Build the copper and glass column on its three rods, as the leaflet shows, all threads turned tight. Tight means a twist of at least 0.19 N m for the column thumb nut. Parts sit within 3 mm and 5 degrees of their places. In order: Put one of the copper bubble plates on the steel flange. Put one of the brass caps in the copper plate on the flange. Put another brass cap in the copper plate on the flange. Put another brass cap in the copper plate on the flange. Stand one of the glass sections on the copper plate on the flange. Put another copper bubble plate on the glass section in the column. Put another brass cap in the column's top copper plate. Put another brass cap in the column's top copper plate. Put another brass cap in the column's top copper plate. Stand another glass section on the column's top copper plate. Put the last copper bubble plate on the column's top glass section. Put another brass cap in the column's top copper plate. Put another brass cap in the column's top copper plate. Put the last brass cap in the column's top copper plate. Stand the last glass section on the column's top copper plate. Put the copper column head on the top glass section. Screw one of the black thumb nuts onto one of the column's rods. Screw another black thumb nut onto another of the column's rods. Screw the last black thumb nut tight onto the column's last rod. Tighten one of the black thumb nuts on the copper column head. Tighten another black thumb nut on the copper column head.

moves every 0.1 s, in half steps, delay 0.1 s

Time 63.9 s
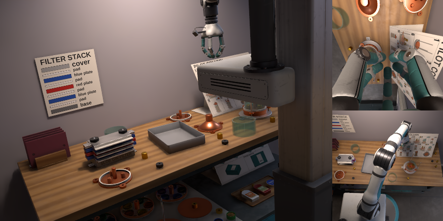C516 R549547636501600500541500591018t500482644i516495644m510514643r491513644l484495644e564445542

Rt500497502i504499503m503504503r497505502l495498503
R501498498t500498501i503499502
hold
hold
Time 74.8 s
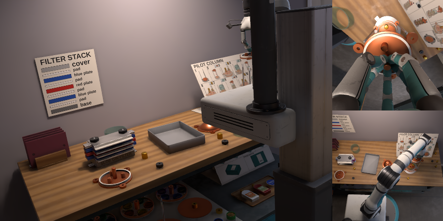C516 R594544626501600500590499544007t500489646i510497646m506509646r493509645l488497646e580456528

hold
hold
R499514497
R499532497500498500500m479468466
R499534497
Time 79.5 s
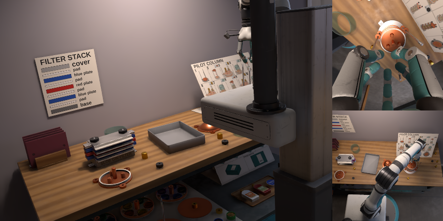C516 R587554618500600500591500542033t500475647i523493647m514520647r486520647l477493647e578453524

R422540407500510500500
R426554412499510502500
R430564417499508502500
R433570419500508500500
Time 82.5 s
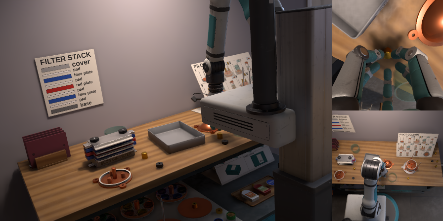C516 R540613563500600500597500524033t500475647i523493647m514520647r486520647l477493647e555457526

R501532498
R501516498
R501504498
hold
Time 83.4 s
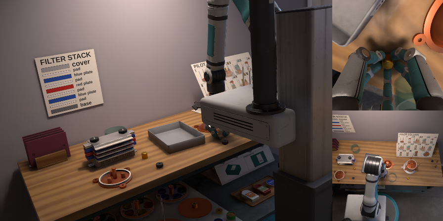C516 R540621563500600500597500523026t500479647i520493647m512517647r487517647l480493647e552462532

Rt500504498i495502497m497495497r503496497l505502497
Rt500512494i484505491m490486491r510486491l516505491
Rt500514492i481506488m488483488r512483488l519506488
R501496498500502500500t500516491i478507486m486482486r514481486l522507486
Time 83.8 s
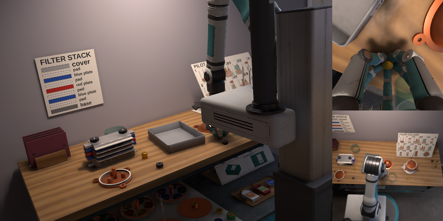C516 R540621563500600500597500523017t500483646i516495645m510513645r490513645l484495645e552462532

R503476499500500500500t500517490i478508485m486481485r514481485l522507485
R505450503m486482486l522507486
R512426515t500516491i478508486r513481486
R523410527500502500500i479508486l521506487
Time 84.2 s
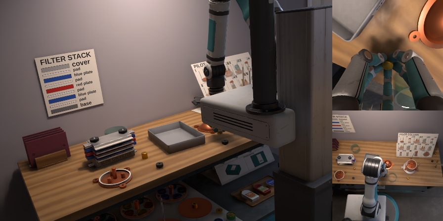C516 R540614564500600500597500523016t500484645i515495645m510513645r491513645l485495645e554459528

R536406544500504500500
R546408558500506500500t500515491i480507487m487483487r512482487
R552410567500506500500t500514491r512483487l520506487
R554410568500506500500t500514492i481507488m488484488r512483488l519505488
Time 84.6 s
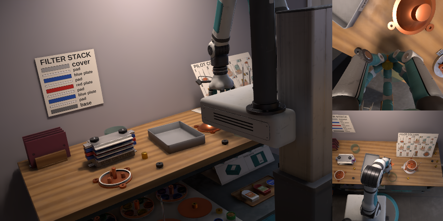C516 R548594574500600500598500520016t500484646i515495645m510513645r490513645l485495645e563450516

R552410567498506499500
R552412567498508499500
R554412568500508500500
R554412568501506498500
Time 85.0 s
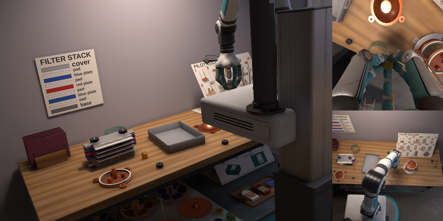C516 R559575589500600499599500515016t500484646i515495645m510513645r490513645l485495645e569448512

R557416570501506498500
R559426574500508500500m488485489r511484488l518505489
R564440582500508500500i482506489
R568452587500508500500
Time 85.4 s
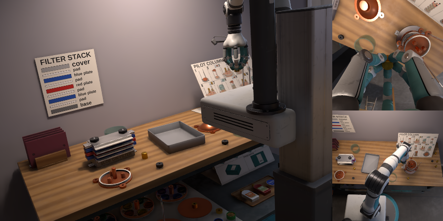C516 R571558605500600500600500510016t500484645i515495645m510513645r490513645l485495645e573448514

R568470587501508498500t500513492
R561486578501508498500
R543508554
R523520527500502500500
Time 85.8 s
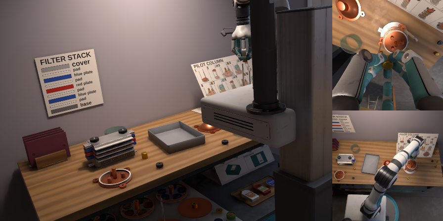C516 R585553623500600499600500504016t500484645i515495645m510513645r490513645l485495645e577455526

R509516508t500514492i481507488m488484488r512483488l519505488
hold
R499498497503500499500
hold
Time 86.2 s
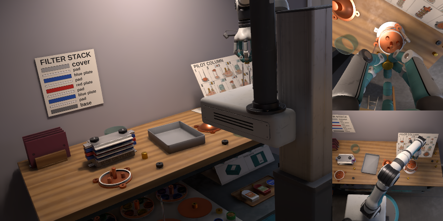C516 R587556626500600499600500503016t500484645i515495645m510513645r490513645l485495645e579458531

hold
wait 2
R498498496
hold
hold
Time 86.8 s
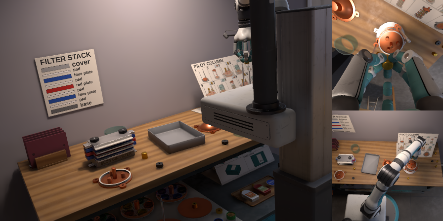C516 R587556625500600500600500503016t500484645i515495645m510513645r490513645l485495645e578458530

hold
R499522497
R499550497
R499576497
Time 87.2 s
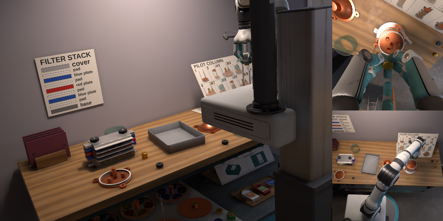C516 R586559625500600500600500503016t500484645i515495645m510513645r490513645l485495645e578458531

R501590498
R501596498
R501592498
R499578497
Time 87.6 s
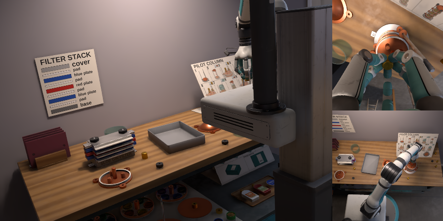C516 R587579625500600500600500503016t500484645i515495645m510513645r490513645l485495645e579463537

R500564496
R500546496
R499534497
R501526498
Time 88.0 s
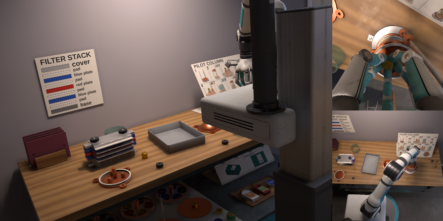C516 R587592625500600500600500503016t500484645i515495645m510513645r490513645l485495645e579469543

R501524498
R501514498
hold
hold
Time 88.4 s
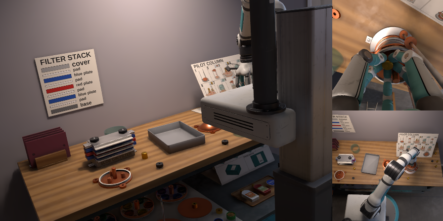C516 R587596625500600500600500503016t500484645i515495645m510513645r490513645l485495645e580471545

Rt500507496i490503495m493492495r506491494l510502495
R499502497t500499500i499500500m500499500r500499500l501500500
Ri501500500m500501500r500501500l499500500
Rm500501500
R499500497t500500499i501500499m500500499r500500499l500500499
R499496497t500499499m501500499r500500499l499500499
R500490496t500496500i503499500m502502500r498503500l497499500
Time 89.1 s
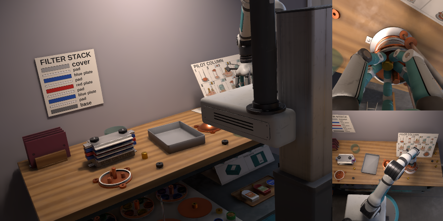C516 R587596625500600500600500503020t500482646i517494646m511515646r489515646l483494646e580471545

R500482496t500496500i503499500m502503500r498503500l497499500
R501464498t500498500
R500444500t500499500
R500414500t500499501i502499501m501501501r499501501l499499501
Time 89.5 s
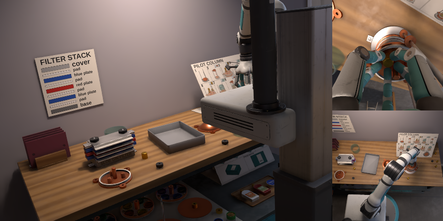C516 R587593625500600500600500503027t500478645i520494645m513517645r487517646l480493645e579469543

R499390497t500498501m501501501r499501501l498499501
R499376497m501501501
R494378491
R470400473500492500500
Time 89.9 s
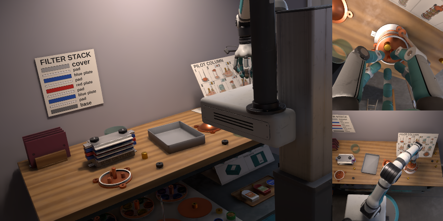C516 R587571625500600500600500503030t500477646i522493646m514518646r487518646l478493646e579461535

R441434452502482501500i501500500m500501500
R418480435504476500500r500501500
R406514425504474500500
R404530421503472502500
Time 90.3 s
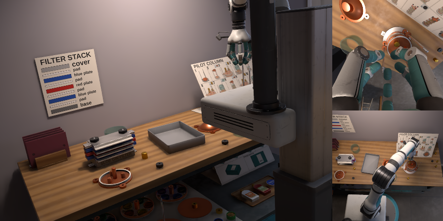C516 R575557617500600502599500514030t500476646i522493646m514519647r486519647l478493646e574452522

R405532422503472502500
R405532422504472500500
R404532424506472502500
R404532424506472502500
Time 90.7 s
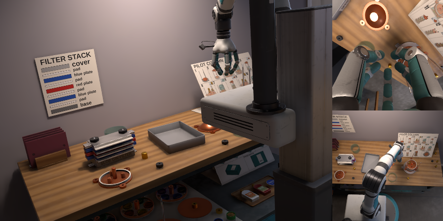C516 R554564600499600506594499535031t500476646i522493646m514519647r486519647l478492646e568447511

R405532422504472500500
R407532423504472500500
R407530423504472500500
R407532423504472500500
